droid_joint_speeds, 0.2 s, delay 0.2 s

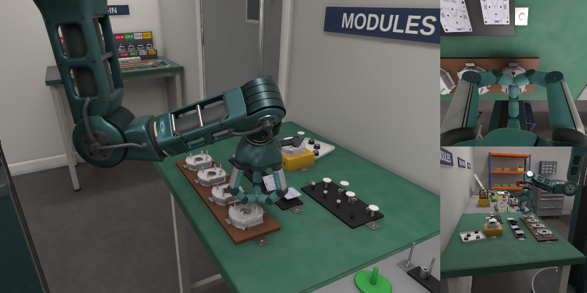R joints 39 -4 114 42 -105 104, 333 -116 46, 0 0 -100, -65 -76 0, 3, tips 0 -10 136, 8 5 136, -9 5 136. Torso joints 749. Base. Camera -45 -535 429, 52 75 -42, 82 -58 -2

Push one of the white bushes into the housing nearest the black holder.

[0.00, 0.00, 0.00, 0.00, 0.00, 0.00, 1.00, 0.000, 0.000, 0.000, 0.000, 0.000, 0.000, 0.000, 0.000, 0.000, 0.000, 0.000, 0.000, 0.00]
